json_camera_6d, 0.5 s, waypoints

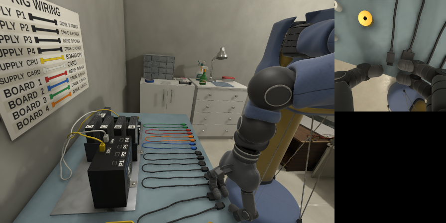R 178 277 453, -11 92 39, -36 -40 84, 25, tips 0 -25 159, 15 23 160, -15 23 160. Base. Camera 1231, 7 -91 -41
{"arm": {"position": [0.178, 0.277, 0.453], "rotation": [-0.927, 0.042, -0.373, -0.358, -0.400, 0.844], "gripper": 0.025, "thumb": [0.000, -0.025, 0.159], "index": [0.015, 0.023, 0.160], "middle": [-0.015, 0.023, 0.160]}, "base": [0.000, 0.000, 0.000]}

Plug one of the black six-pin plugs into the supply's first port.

{"arm": {"position": [0.146, 0.283, 0.442], "rotation": [-0.927, 0.040, -0.373, -0.357, -0.400, 0.844], "gripper": 0.026, "thumb": [0.000, -0.025, 0.159], "index": [0.015, 0.023, 0.160], "middle": [-0.015, 0.023, 0.160]}, "base": [0.000, 0.000, 0.000]}
